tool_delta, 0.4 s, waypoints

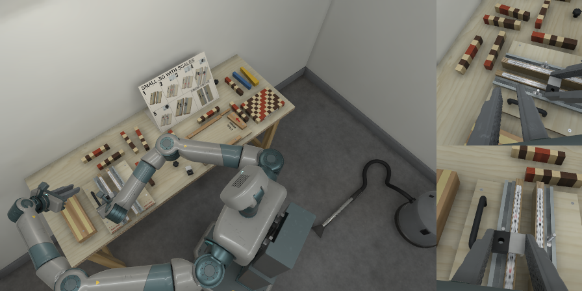R -484 1380 456, -41 76 50, 78 0 63, 46. L -601 1250 449, 26 76 59, 92 0 -40, 22. Base. Camera 1472, 2 88 47, 100 -2 0

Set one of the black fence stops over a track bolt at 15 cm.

R513501515500500500490 L500500500 B500500500
